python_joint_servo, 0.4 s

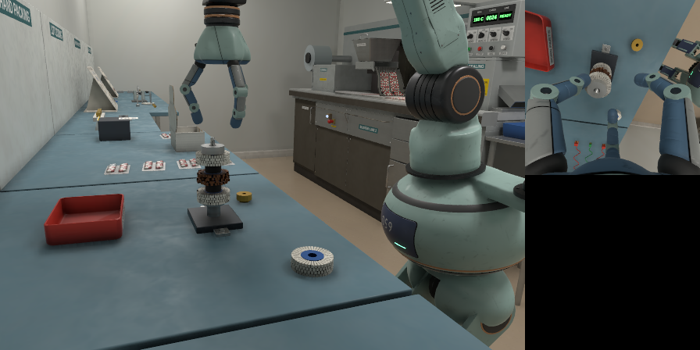R joints -10 12 96 -2 64 -159, 456 78 183, 0 -1 -100, -98 17 0, 72, tips 0 -44 146, 38 22 147, -38 22 147. Torso joints 255. Base. Camera 533 784 264, -20 -95 -26, -98 20 2
arm.servo_j([-0.175, 0.210, 1.672, -0.036, 1.113, -2.778])
arm.gripper.move(0.072)
arm.move_thumb(0.000, -0.044, 0.146)
arm.move_index(0.038, 0.022, 0.147)
arm.move_middle(-0.038, 0.022, 0.147)
torso.move(0.255)
base.move(0.000, 0.000, 0.000)

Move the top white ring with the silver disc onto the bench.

arm.servo_j([-0.227, 0.316, 1.625, -0.041, 1.054, -2.783])
arm.move_middle(-0.039, 0.023, 0.146)
